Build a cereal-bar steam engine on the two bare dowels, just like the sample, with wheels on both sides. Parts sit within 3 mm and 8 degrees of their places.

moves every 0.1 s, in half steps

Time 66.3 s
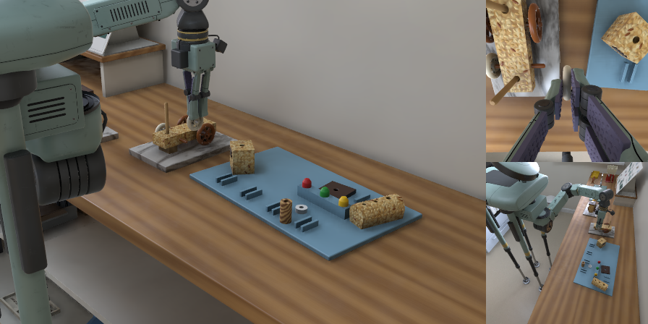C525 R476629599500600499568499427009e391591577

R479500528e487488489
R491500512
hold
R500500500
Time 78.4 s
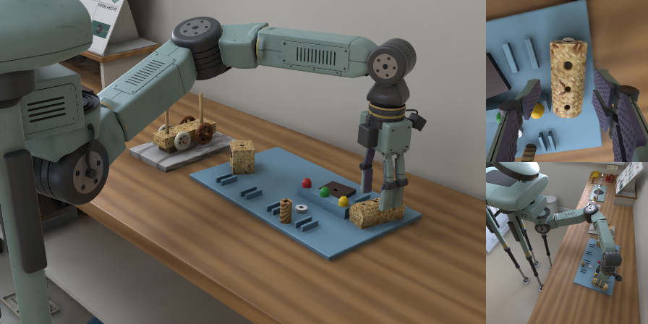C525 R565645532499600500546500411061e482588568

hold
R500486500
R500470500500502500500
R500462500500510500500
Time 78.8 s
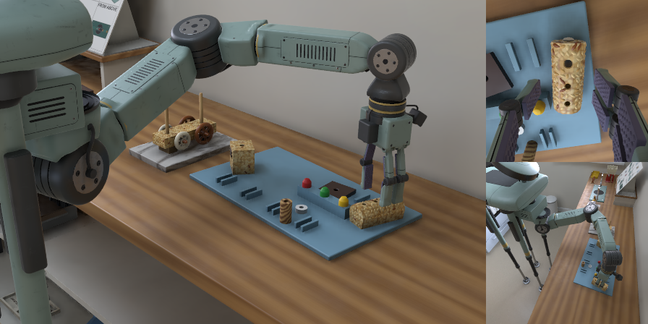C525 R565642532500600500545500411061e482587568

R499466498500518500500
R500480500500526500500
R500492500500532500500
R502500499500534500500
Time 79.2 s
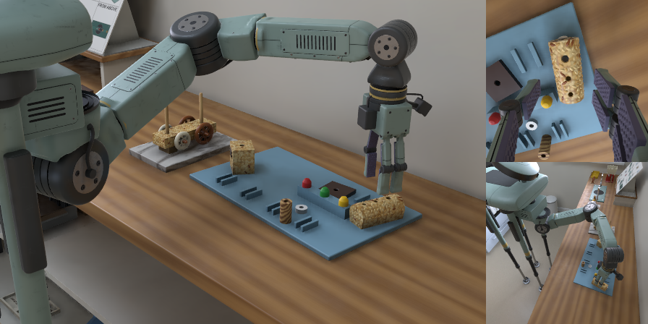C525 R565637532500600500528500404061e482586568

R502502499500536500500
R500502500500538500500
R498502501500538500500
R498502501500538500500
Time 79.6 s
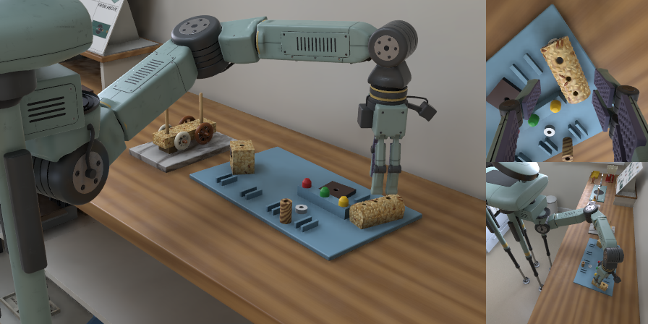C525 R565638532500600500500500400061e483588568

R500500500500538500500
R502500499500538500500
R502500499500536500500
R500502500500538500500
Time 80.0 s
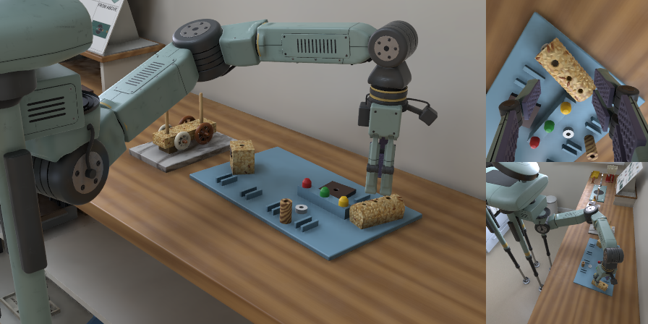C525 R565638532500600500472500404061e483589568

R498502501500538500500
R498502501500538500500
R500500500500536500500
R502500499500536500500
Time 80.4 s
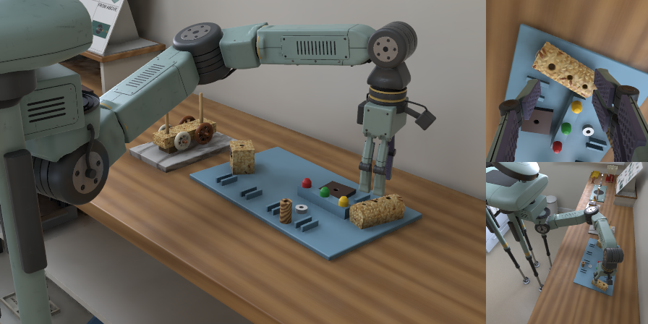C525 R565638532500600500446500416061e483591569

R502500499500536500500
R501502502500538500500
R501502502500538500500
R500502500500538500500
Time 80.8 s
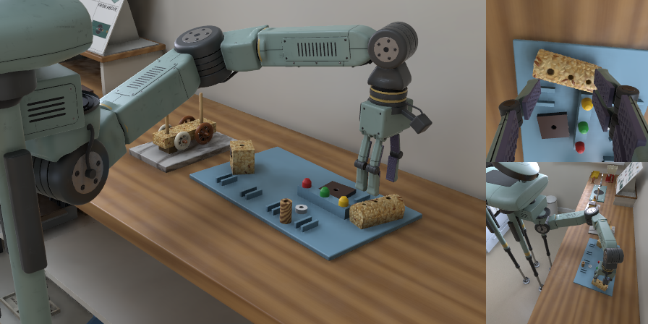C525 R565638532500600500424500435061e484592569

R500500500500538500500
R500500500500536500500
R500500500500536500500
R500502500500538500500
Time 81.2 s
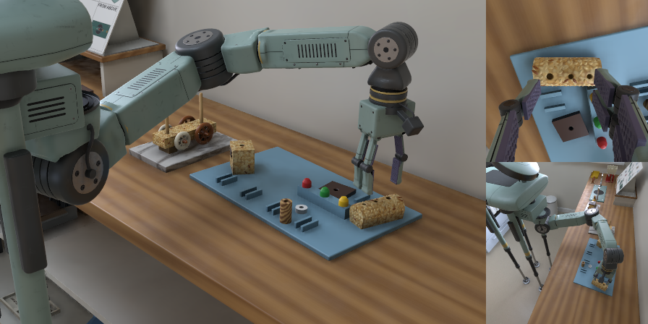C525 R565638532500600500409500459061e484594569

R500502500500538500500
R500502500500536500500
R500500500500536500500
R500500500500538500500
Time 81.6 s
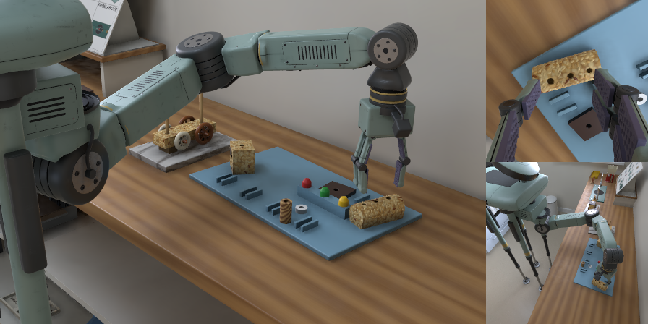C525 R565638532500600500401500486061e485595569

R500500500500538500500
R500502500500536500500
R500502500500536500500
R500500500500538500500
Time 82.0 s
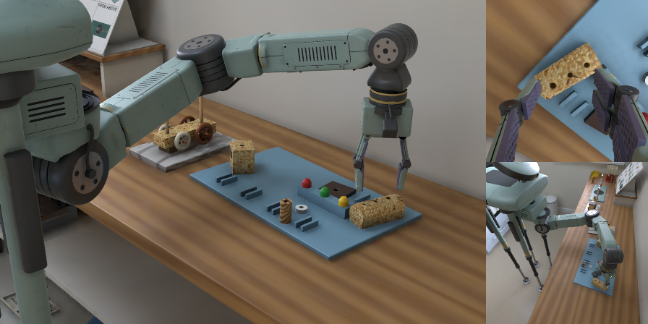C525 R565639532500600500401500515061e485596570

R500500500500538500500e499490498
R500502500500536500500
R498502501500538500500
R500500500500538500500
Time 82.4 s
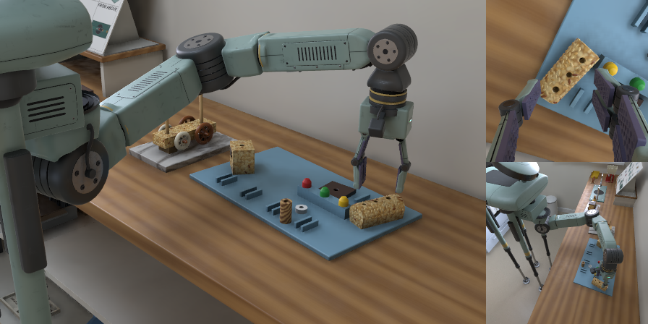C525 R565639532500600500410500543061e485596570

R501500502500536500500
R500500500500536500500
R500502500500538500500
R500502500500538500500
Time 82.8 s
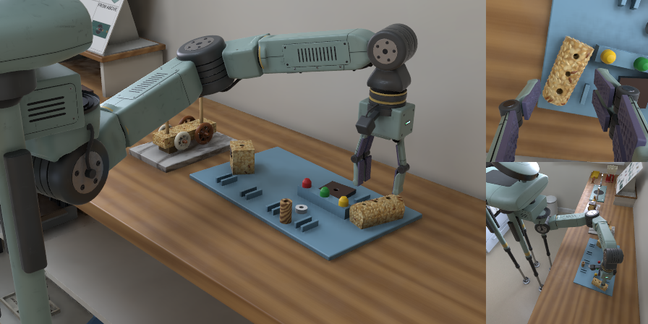C525 R565639532500600500425500567061e485597570

R500502500500536500500
R500500500500534500500
R500502500500532500500
R500510500500526500500
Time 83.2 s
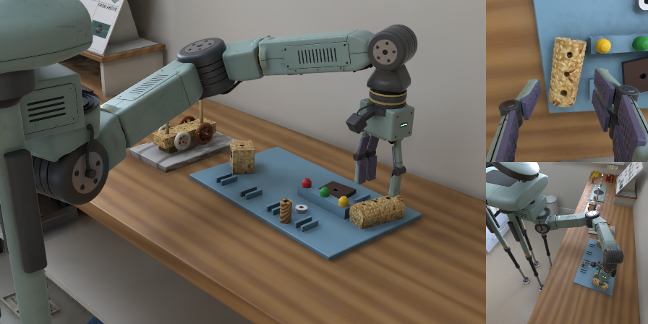C525 R565639532500600500445500584061e485598570

R500520500500522500500
R500526500500514500500
R500526500
R500516500
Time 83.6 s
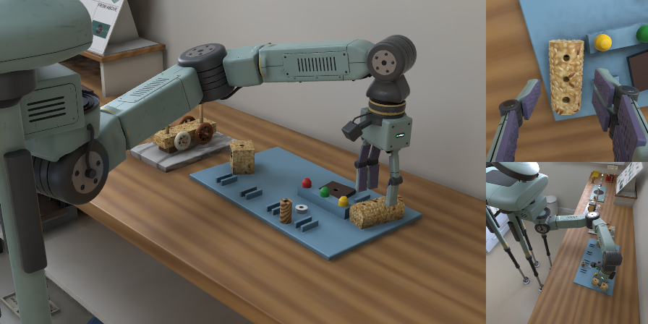C525 R565644532500600500455500589061e485601571

R500506500500500500500
R500500500
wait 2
R500502500
R499504498
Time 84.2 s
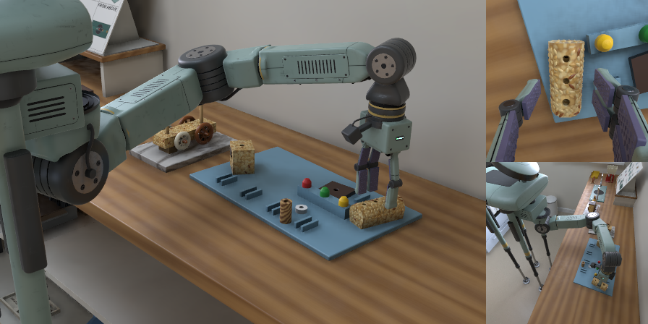C525 R565645532500600500455500589061e485601571

R499506498
R500506500
R500506500
R500504500
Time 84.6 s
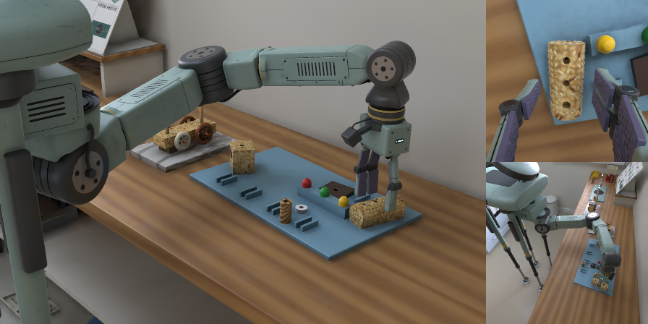C525 R565646532500600500455500589061e485602571

R500506500
R500508500
R500510500
R500510500
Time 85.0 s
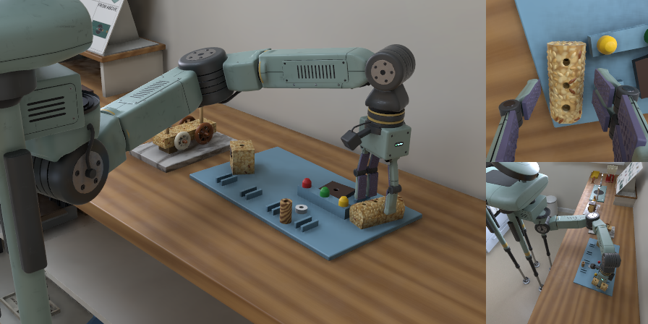C525 R565648532500600500455500589061e485603571

R500510500
R499508498
R499510498
R500510500
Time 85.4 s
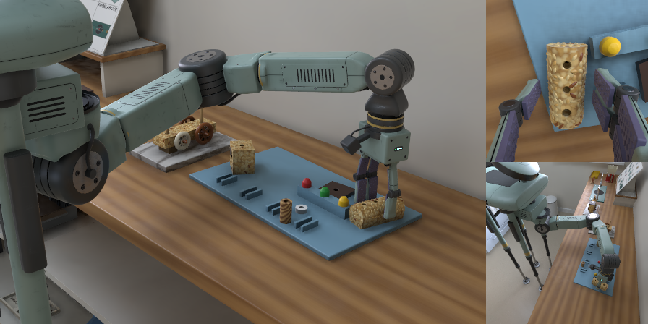C525 R565650532500600500455500589061e485604572

R501510502
R500508500
R500506500
R500504500
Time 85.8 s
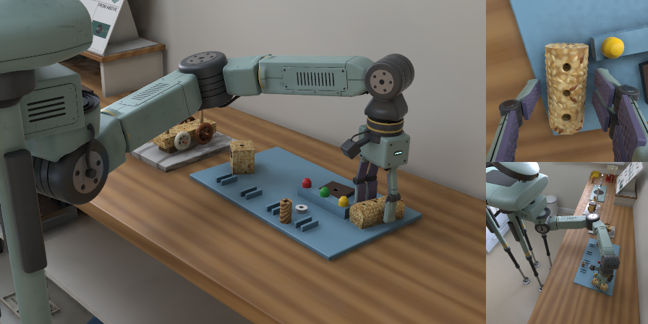C525 R565652532500600500455500589061e485605572

hold
hold
hold
R500500500500500500476
hold
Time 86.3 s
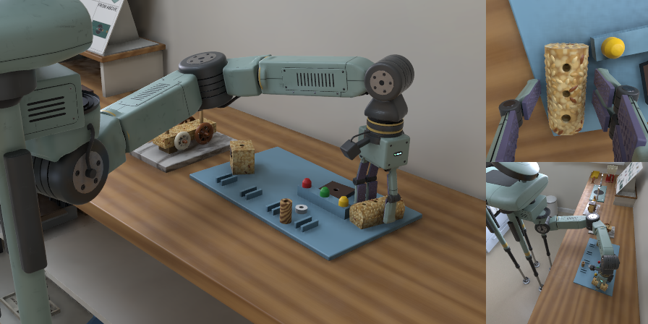C525 R565652532500600500455500589060e485605572

hold
hold
hold
hold
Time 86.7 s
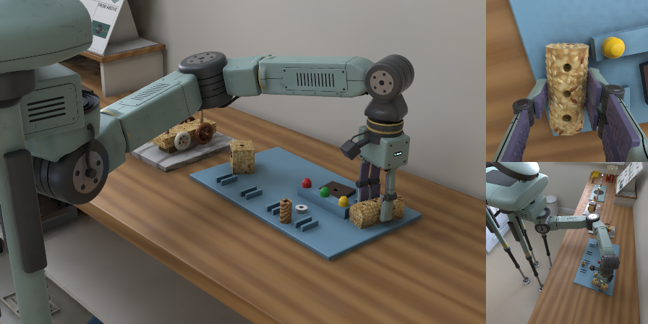C525 R565652532500600500455500589041e485605572

hold
hold
R500494500
R500484500
R500470500
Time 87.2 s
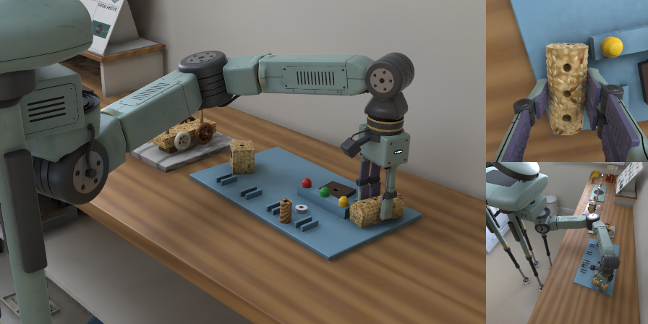C525 R565651532500600500455500589041e485604572

R500456500
R498444501500498500500
R497434502500496500500e497456490
R491442508500490500500e487446494
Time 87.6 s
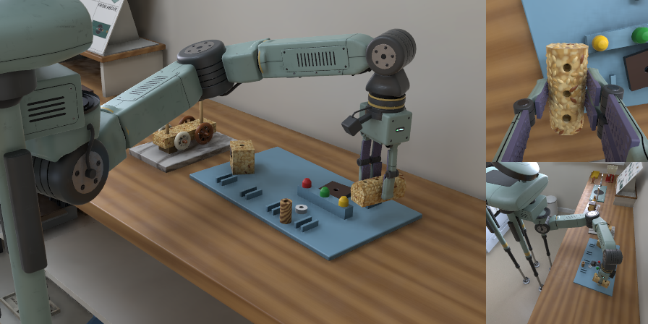C525 R565639533500600500454500589041e485597570

R482460513500480500500e478452501
R476480519500472500500e471470510
R474492522500468500500
R470494524500466500500
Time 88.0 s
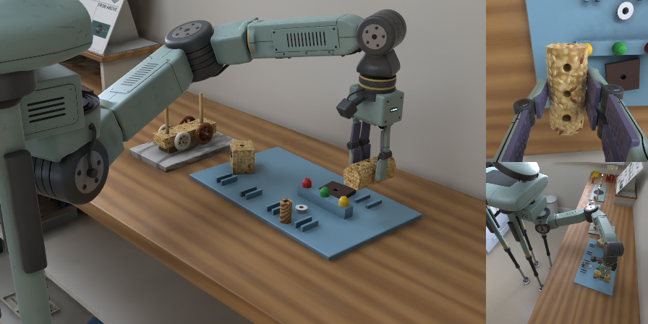C525 R560633536500600500438500578041e479590572

R467492524500464500500
R467494524500462500500
R468494525499462503500
R468494525499464503500
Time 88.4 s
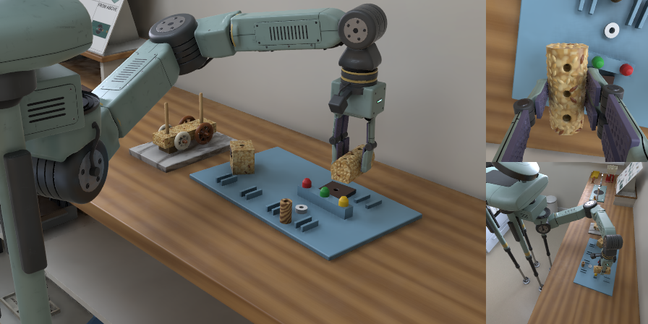C525 R553632542500600500418500557041e471588576

R470494524500464500500
R468494525500462500500
R466492525500462500500e465502516
R467492524500464500500e467504515
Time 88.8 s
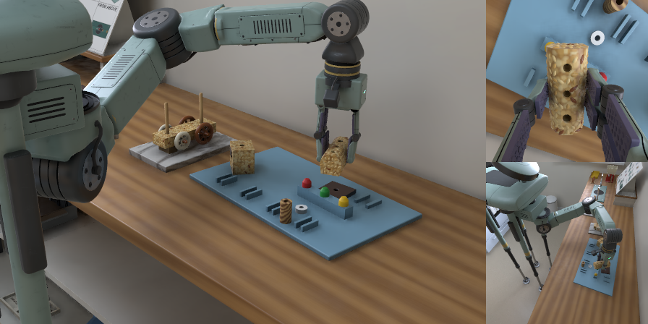C525 R546631547500600500405500532041e463587579

R468494525500464500500
R470494524500462500500
R470494524499462503500
R468494525499464503500
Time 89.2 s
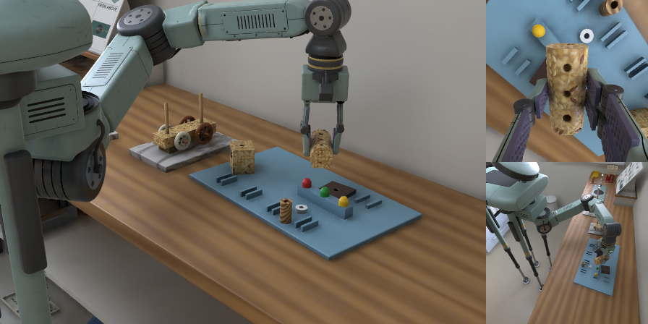C525 R539629552500600500400500504041e455585581

R466494525500464500500
R467492524500462500500
R470492524500464500500
R470494524500464500500
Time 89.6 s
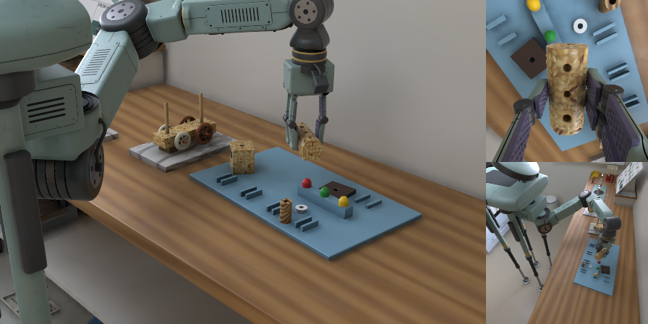C525 R532628558500600500403500477041e446583582

R467494526500462500500
R468494525500462500500
R470494524501464502500
R467494524501464502500
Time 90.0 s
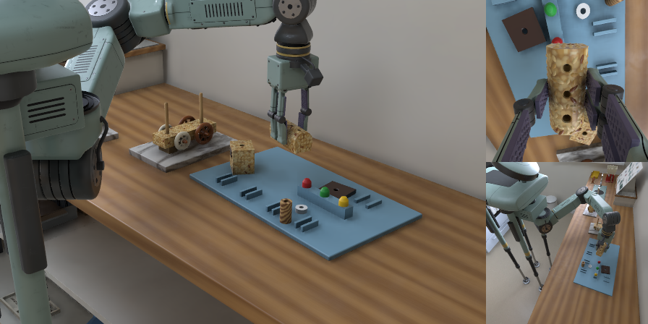C525 R525627563500600500413500450041e438580582

R466494525500462500500e464500502
R468492525500464500500e465504504
R470494524498464501500
R470494524500464500500
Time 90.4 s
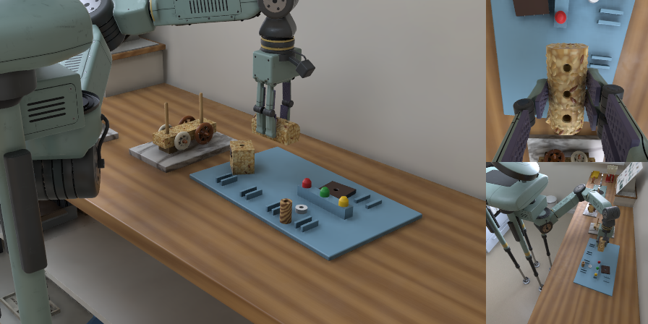C525 R518625569500600500431500428041e430580582

R468494525500464500500
R467494524500462500500e472514504
R467494524501462502500e472520507
R468494525501464502500
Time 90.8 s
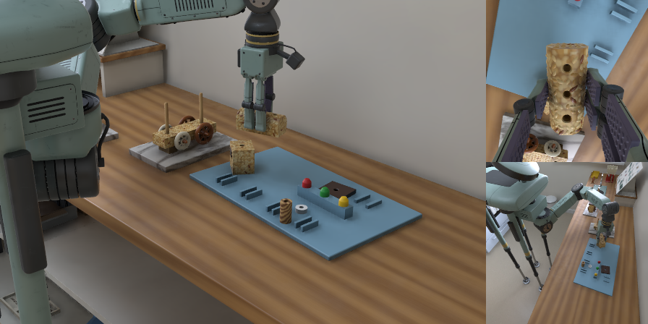C525 R511624574500600500454500411041e423581583

R468492525500464500500
R468492525500462500500
R468494525500462500500
R469494523500464500500
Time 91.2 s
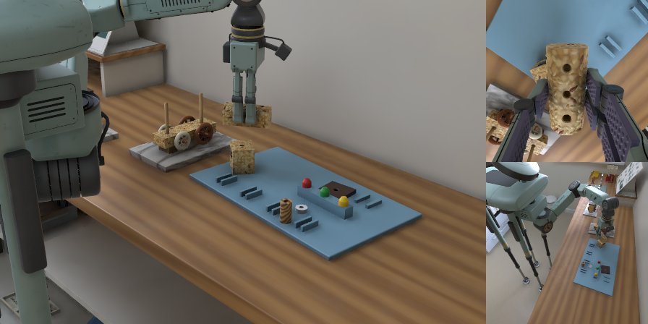C525 R504623580500600500481500402041e415579581

R467494524500464500500
R468494525500464500500
R468494525500462500500e475508496
R468494525500462500500e477520504
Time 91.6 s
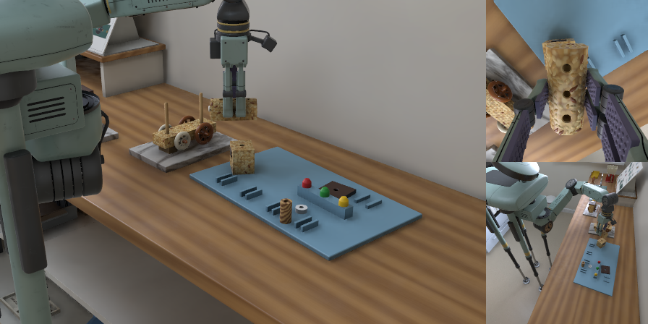C525 R497621585500600500509500400041e409578579

R468494525501464502500
R468494525501464502500
R467494524500462500500
R469494523500462500500
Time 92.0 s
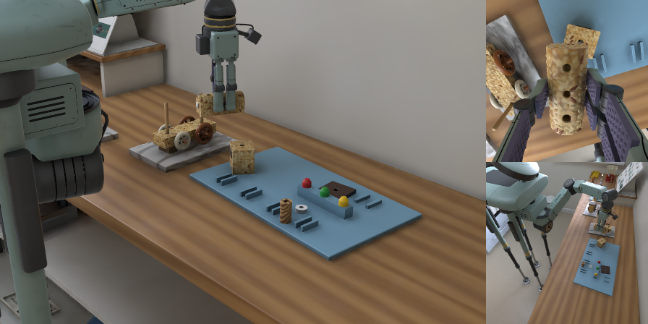C525 R490620590500600500537500407041e403578577

R468492525500462500500e479510496
R470492524500466500500e481524504
R470494524500466500500
R471494522500472500500
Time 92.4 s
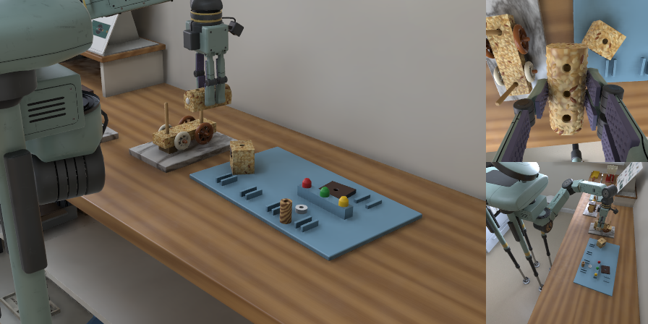C525 R484619596500600500560500420041e398581576

R467494524501480502500
R469494523500488500500
R474494520
R482496513
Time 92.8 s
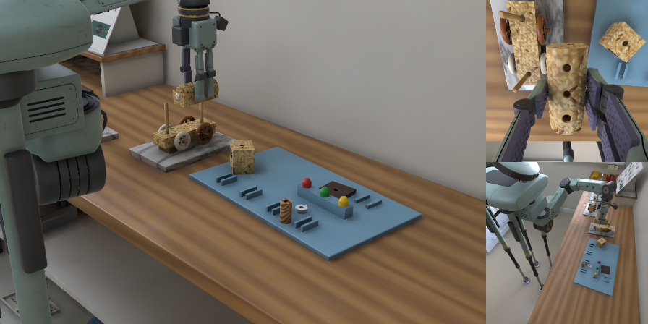C525 R477617600501600500568500427041e394580574

R492498507501500502500
hold
hold
R500500500
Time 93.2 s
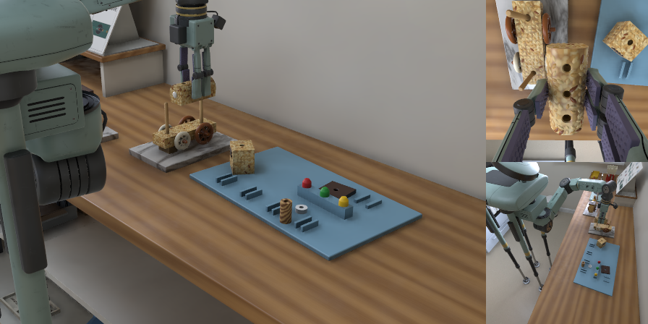C525 R476617601500600500568501427041e394580574

R494500506
R487500517
R474500531
R461500544
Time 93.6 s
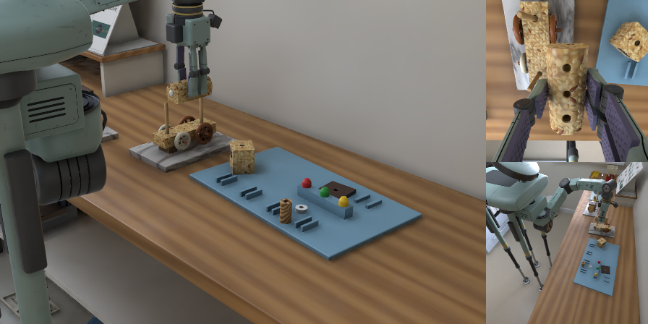C525 R473617605500600500569500427041e392581573

R458502547
R463504540
R475512528
R487522514500500500500
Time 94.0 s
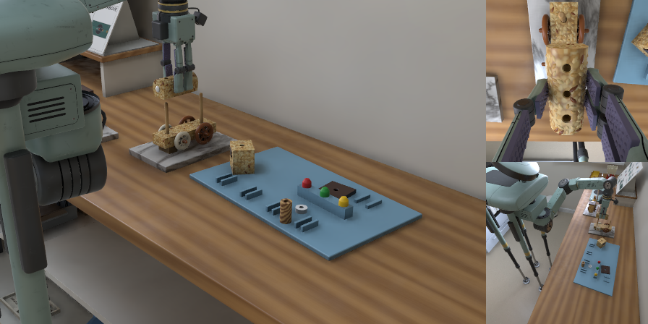C525 R465618613500600500568500427041e389584573

R495528507
R499524503
R500524500
R499532498
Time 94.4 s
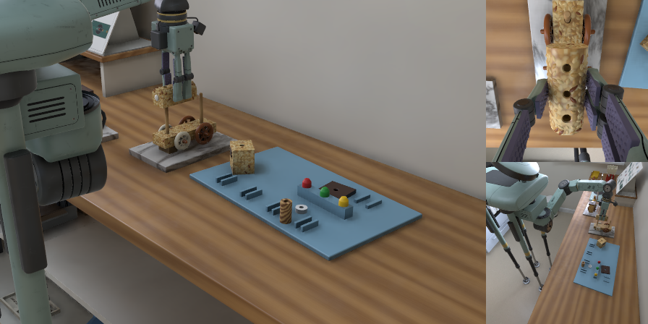C525 R465624614500600500568500427041e388586573

R500540500
R500548500
R500550500
R500548500
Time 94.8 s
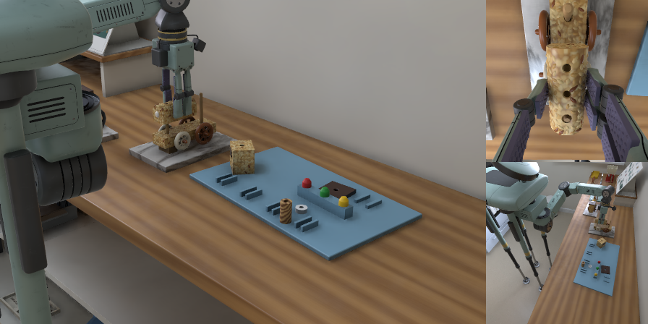C525 R465634614500600500569500427041e386591574

R500540500
R500526500
R499512498
R500506500
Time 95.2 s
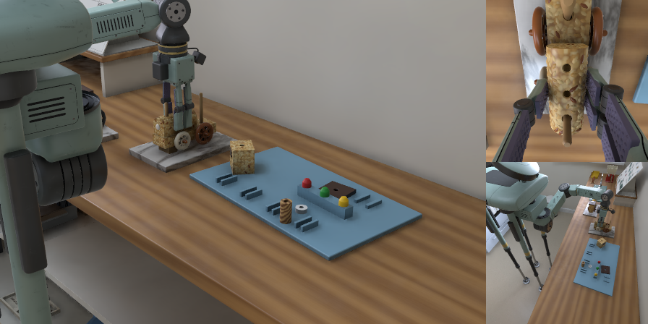C525 R465640614500600500568500427041e385594575

hold
hold
hold
hold
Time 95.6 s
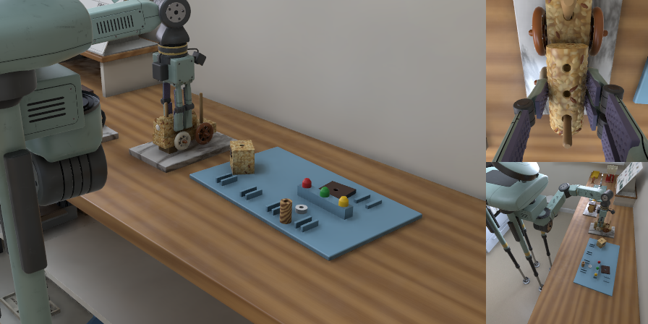C525 R465641614500600500569500427041e385594575

R500500500500500500512
hold
hold
hold
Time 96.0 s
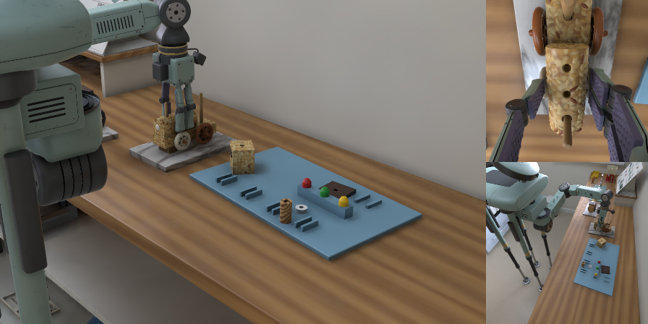C525 R465641614500600500569500427053e385594575

hold
hold
R500488500
R500472500
R502450499
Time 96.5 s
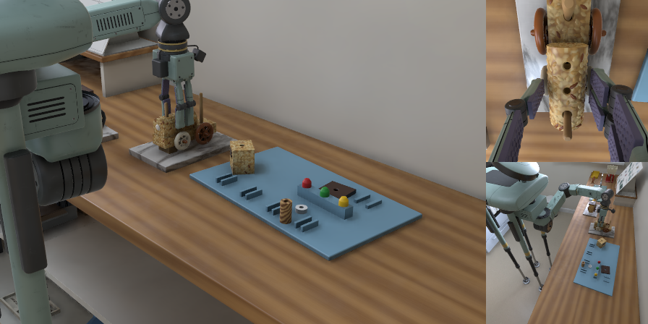C525 R465638615500600500569500427053e385593574

R502432499
R502428499
R502434496500502500500
R513450486500508500500
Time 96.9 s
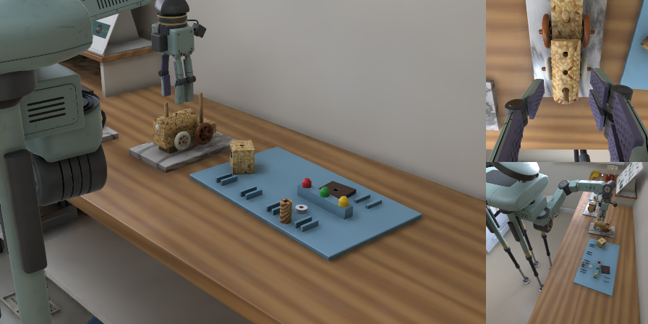C525 R465623614500600500568500427053e388586573

R525468476500514500485
R538488466500520500500
R546504459500524500500
R554514450498528501500
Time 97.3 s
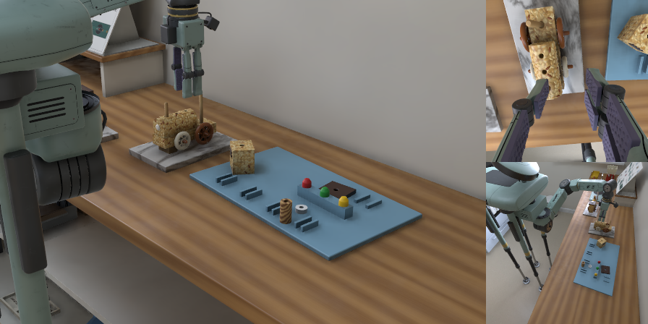C525 R473619607500600500557500418039e392584575

R564516442498532501500
R569518439500536500500
R569518439500536500500
R568518437499536498500
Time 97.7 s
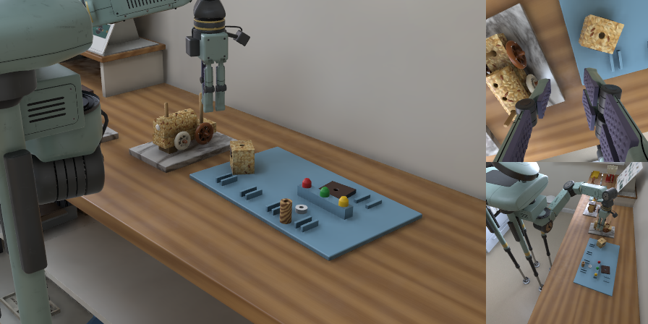C525 R487623594499600500534500406038e401584579

R568518437499536498500
R569518436500538500500
R569518439500536500500
R568518437499536498500
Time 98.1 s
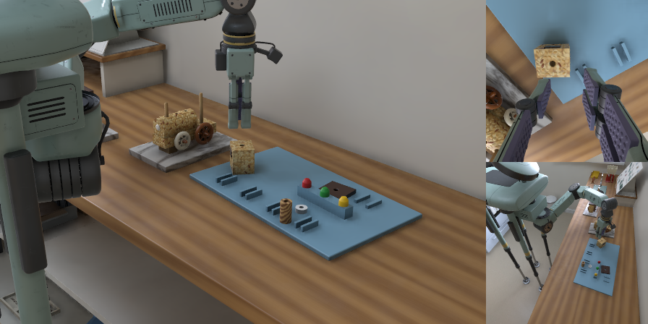C525 R502627580499600500506500400038e414585583

R569518436499536498500
R569518439499536498500
R568518437500536500500
R568518437500536500500
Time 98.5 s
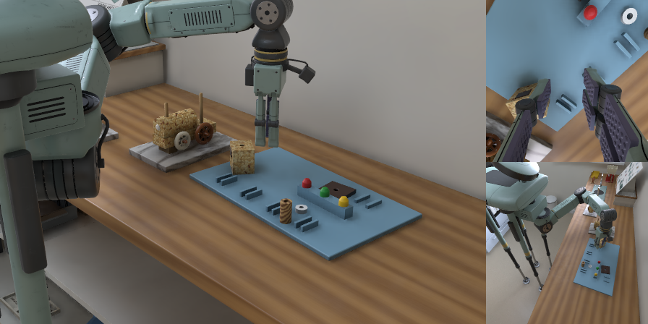C525 R518631566499600500478500402038e431587585

R569518439499536498500
R569518436499536498500
R569518436499536498500
R569518436500536500500
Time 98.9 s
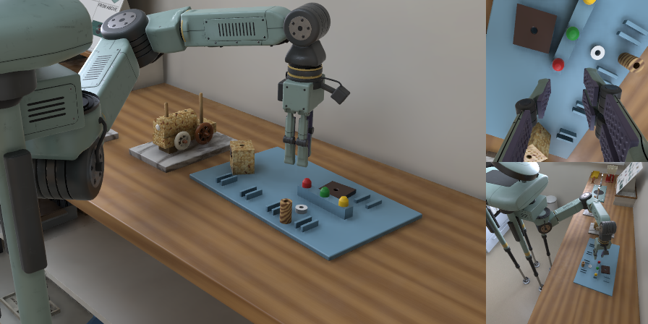C525 R533635552500600500453500412038e449588584

R565518441500534500500
R556514449499530498500
R547514457501526497500
R538520466501520497500
